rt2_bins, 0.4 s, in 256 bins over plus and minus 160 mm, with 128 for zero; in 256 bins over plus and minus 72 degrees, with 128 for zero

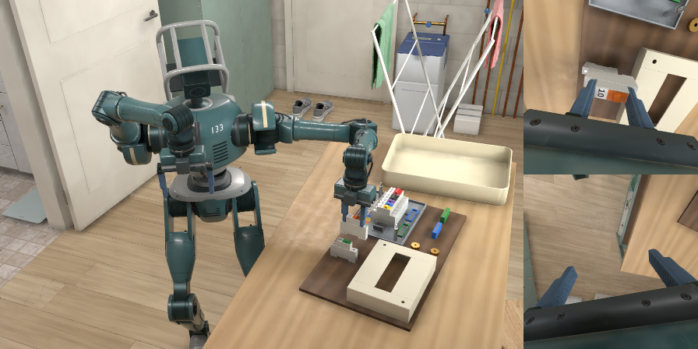R 485 -12 347, 0 0 -100, 0 100 0, 110. L 418 446 155, 1 0 -100, 57 82 0, 44. Base. Camera 1746 149 1173, -85 2 -53, 6 100 -5

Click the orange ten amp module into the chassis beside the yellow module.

0 128 128 128 128 128 128 0 63 188 125 128 128 128 178 128 128 128
